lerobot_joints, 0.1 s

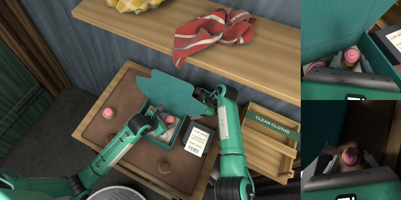R joints 61 12 -52 48 -105 90 -90, 727 -90 42, -18 41 -89, 91 42 2, 74. L joints 10 -9 -20 104 6 -67 167, 620 -13 43, 65 -40 -65, -53 -85 0, 53. Torso joints 718. Base. Camera 266 -96 901, 42 22 -88, 50 -87 1
{"right_j1.pos": 60.6, "right_j2.pos": 12.5, "right_j3.pos": -51.8, "right_j4.pos": 48.4, "right_j5.pos": -104.7, "right_j6.pos": 90.1, "right_j7.pos": -89.5, "right_grip.pos": 67, "left_j1.pos": 10.3, "left_j2.pos": -8.9, "left_j3.pos": -19.5, "left_j4.pos": 103.7, "left_j5.pos": 5.6, "left_j6.pos": -67.4, "left_j7.pos": 167.0, "left_grip.pos": 48, "t1.pos": 717.9, "forward.pos": 0.0, "left.pos": 0.0, "turn_left.pos": 0.0}

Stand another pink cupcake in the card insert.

{"right_j1.pos": 60.7, "right_j2.pos": 12.4, "right_j3.pos": -51.8, "right_j4.pos": 48.1, "right_j5.pos": -104.7, "right_j6.pos": 90.1, "right_j7.pos": -89.7, "right_grip.pos": 67, "left_j1.pos": 10.2, "left_j2.pos": -8.9, "left_j3.pos": -19.5, "left_j4.pos": 103.3, "left_j5.pos": 5.6, "left_j6.pos": -67.3, "left_j7.pos": 167.0, "left_grip.pos": 47, "t1.pos": 717.7, "forward.pos": 0.1, "left.pos": -0.1, "turn_left.pos": 0.0}
